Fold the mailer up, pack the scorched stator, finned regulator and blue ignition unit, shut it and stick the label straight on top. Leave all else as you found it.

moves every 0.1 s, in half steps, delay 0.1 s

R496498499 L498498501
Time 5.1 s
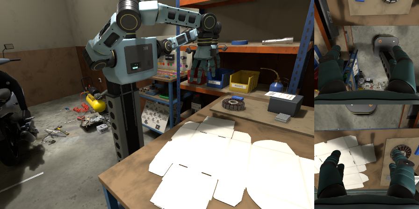C523 R547552437500600500570500571112t519434631i519566631m481566631r481434631e472486426 L578557511500600500430500429112t519566631i519434631m481434631r481566631e556512583

R496494499 L498494501
R496484501e504488501 L496484501e500484500
R498468501e504470501 L496468501e500468500
R496450501e504454501 L496450501e500450500
R496438501e501446502 L496436499e501442498
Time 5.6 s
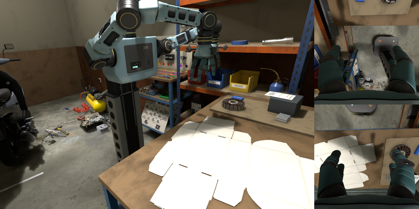C523 R547551437500600500570500571112t519434631i519566631m481566631r481434631e472484426 L578555511500600500430500429112t519566631i519434631m481434631r481566631e555509583

R496436499e501446502 L498434499e501440498
R496436499e501446502 L498436501e501440498
R498444499e504448501 L498442501e500444500
R498442501e504448501 L496442501e500442500
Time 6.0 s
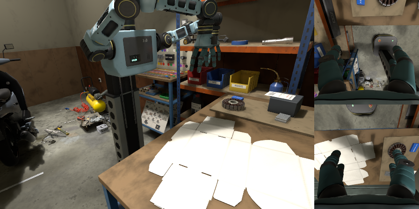C523 R547539437500600500570500571112t519434631i519566631m481566631r481434631e472475426 L578544511500600500430500429112t519566631i519434631m481434631r481566631e555499583

R498444501e504448501 L496444501e500444500
R496444501e502448501 L496444501e500444500
R496446501e502448501 L496446501e500446500
R496452499e502450501 L496452501e502450501
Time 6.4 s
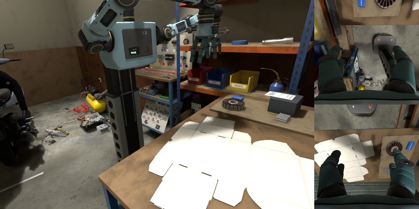C523 R547530437500600500570500571112t519434631i519566631m481566631r481434631e472465426 L578534511500600500430500429112t519566631i519434631m481434631r481566631e555490583

R496464499e504458499 L498464501e502460501
hold
hold
hold
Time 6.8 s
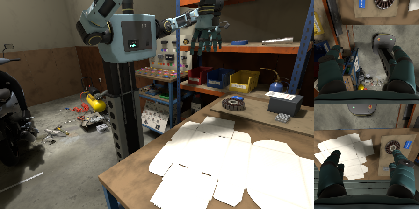C523 R547523437500600500570500571112t519434631i519566631m481566631r481434631e472458426 L578528511500600500430500429112t519566631i519434631m481434631r481566631e556483583

hold
hold
hold
B501496501
B502487504
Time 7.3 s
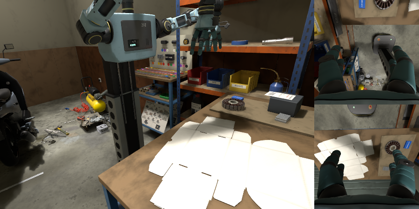C523 R547523437500600500570500571112t519434631i519566631m481566631r481434631e472458426 L578528511500600500430500429112t519566631i519434631m481434631r481566631e556483583

B504474508
B506461511
B508451514
B509443516
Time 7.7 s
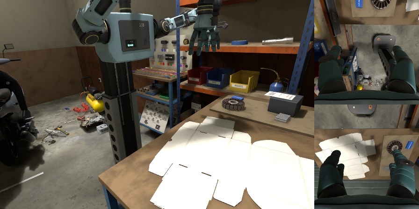C523 R544523432499600500569501573112t519434631i519566631m481566631r481434631e468457418 L573528507499600500431499427112t519566631i519434631m481434631r481566631e548482577

B510438518
B511434519
B511434520
B511437519
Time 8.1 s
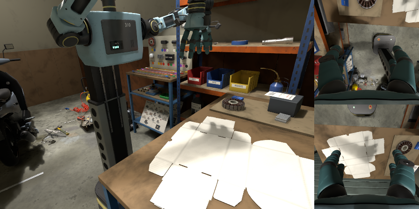C523 R532523415500600500565500576112t519434631i519566631m481566631r481434631e458457398 L558528490500600500435500424112t519566631i519434631m481434631r481566631e530482561

L496498499 B510442517
B508448515
B506457512
B505469509
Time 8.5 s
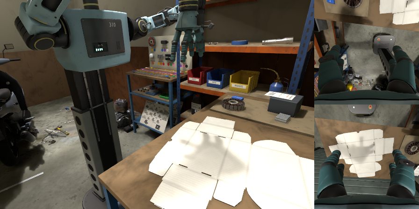C523 R523523398500600500561500579112t519434631i519566631m481566631r481434631e449458378 L544528474500600500439500421112t519566631i519434631m481434631r481566631e513483544

B503482506
hold
hold
hold
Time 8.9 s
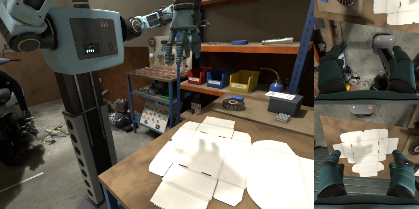C523 R519523391500600500559500581112t519434631i519566631m481566631r481434631e446458370 L539527468500600500441500420112t519566631i519434631m481434631r481566631e507483538

hold
hold
hold
hold
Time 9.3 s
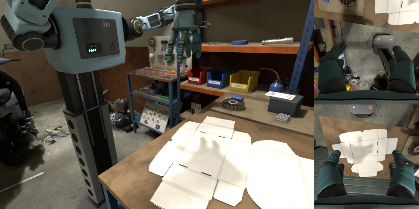C523 R520523393500600500559500581112t519434631i519566631m481566631r481434631e446457371 L540528470500600500441500420112t519566631i519434631m481434631r481566631e507482538

hold
hold
hold
L505506497496496499500
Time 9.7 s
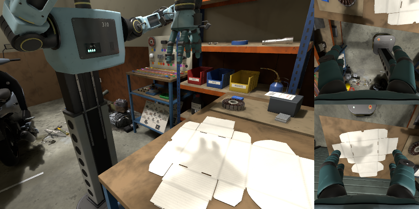C523 R519523392500600500559500580112t519434631i519566631m481566631r481434631e446458371 L540528469500600500441500420112t519566631i519434631m481434631r481566631e507483538

L523520492491490495500e508532500
L549544483484482491500e515560500
L573572471478476489500e521590494
L591598452473472486500e533616479
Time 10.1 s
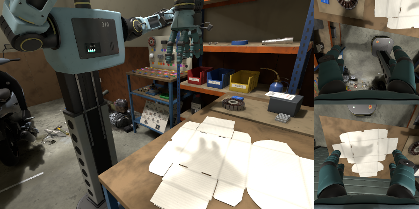C523 R519523392500600500559500580112t519434631i519566631m481566631r481434631e446457370 L544531468502600496445497417112t519566631i519434631m481434631r481566631e508487538

L595622424472472483500e540634456
L587636382473476479500e546640430
L570638341476486474500e551632398
L545626305480498467500e549616377
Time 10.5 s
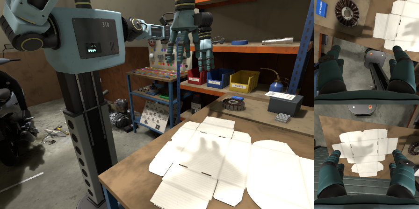C523 R520523393500600500559500581112t519434631i519566631m481566631r481434631e446457370 L560550457511598481458487410112t519566631i519434631m481434631r481566631e514508532

L518600282482510461500e543596361
L493570277486518456500e536570356
L477540289486524456500e526546364
L466518319489524459500e518528382
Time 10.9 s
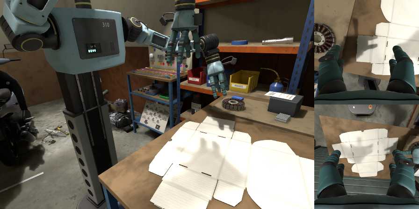C523 R520523392500600500559500580112t519434631i519566631m481566631r481434631e446457370 L567569423527592471454486412112t519566631i519434631m481434631r481566631e522526509

L467502363491522466500e510514411
L473498415492514477500e504508445
L485496458
hold
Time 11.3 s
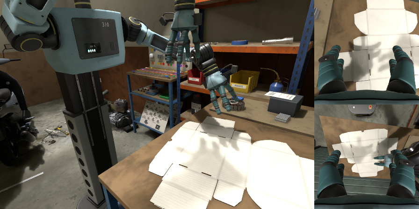C523 R519523392500600500559500580112t519434631i519566631m481566631r481434631e446457371 L563571398540584464442492419112t519566631i519434631m481434631r481566631e525529493

hold
hold
hold
hold
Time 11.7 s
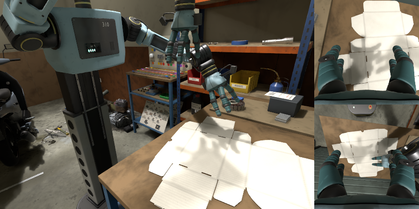C523 R520523392500600500559500580112t519434631i519566631m481566631r481434631e446457371 L562571395542582461440492420112t519566631i519434631m481434631r481566631e525529492

hold
L496498501
L494496500
hold
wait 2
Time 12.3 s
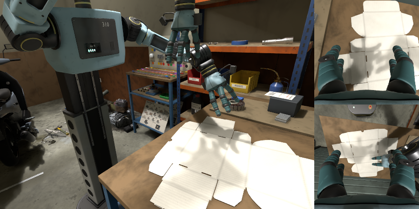C523 R520523392500600500559500580112t519434631i519566631m481566631r481434631e446457371 L561571395542582461440492420112t519566631i519434631m481434631r481566631e525529492

hold
R496500499500498500500
R497504495501490498500
R501514490499478498500
R503524484499460496500e507524477
R506534479497442495500e508534467
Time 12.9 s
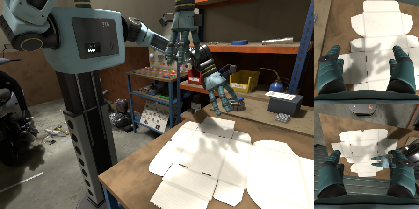C523 R520524392500600500555500583112t519434631i519566631m481566631r481434631e446458370 L561571395542582461440492420112t519566631i519434631m481434631r481566631e525529492

R508544471498426493500e509544457
R512554466497410491500e508552450
R515562463493398488500e506560445
R518566459490386485500e502568442
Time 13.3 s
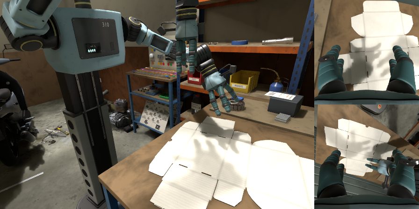C523 R522531388504600500518500598112t519434631i519566631m481566631r481434631e448464363 L561571395542582461440492420112t519566631i519434631m481434631r481566631e525530492

R519570456487376481500e497576439
R522572452481368478500e492588435
R523574449476364474500e486594435
R523574444469364472500e480596440
